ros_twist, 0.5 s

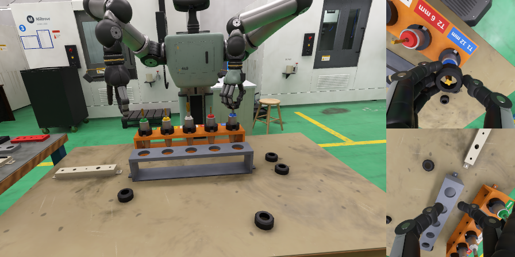R 597 -257 268, 0 1 -100, -87 -49 -1, 23, tips 0 -21 145, 23 103 129, 0 20 147, -23 103 129. L 377 157 215, 0 -1 -100, -56 83 -1, 43, tips 0 28 144, 23 -22 145, 0 -32 147, -23 -23 146. Base. Camera 1265 -28 450, -93 0 -36, 2 100 -5

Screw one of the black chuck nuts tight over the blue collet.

right_twist: {linear: {x: 0.000, y: 0.000, z: 0.000}, angular: {x: 0.00, y: 0.00, z: 0.00}}
right_gripper: {position: 0.023}
right_thumb: {thumb_x: 0.000, thumb_y: 0.000, thumb_z: 0.000}
right_index: {index_x: 0.000, index_y: 0.000, index_z: 0.000}
right_middle: {middle_x: 0.000, middle_y: 0.000, middle_z: 0.000}
right_ring: {ring_x: 0.000, ring_y: 0.000, ring_z: 0.000}
left_twist: {linear: {x: -0.002, y: -0.004, z: -0.069}, angular: {x: 0.01, y: 0.01, z: 0.00}}
left_gripper: {position: 0.028}
left_thumb: {thumb_x: 0.000, thumb_y: 0.000, thumb_z: 0.000}
left_index: {index_x: 0.000, index_y: 0.000, index_z: 0.000}
left_middle: {middle_x: 0.000, middle_y: 0.000, middle_z: 0.000}
left_ring: {ring_x: 0.000, ring_y: 0.000, ring_z: 0.000}
cmd_vel: {linear: {x: 0.000, y: 0.000}, angular: {z: 0.000}}
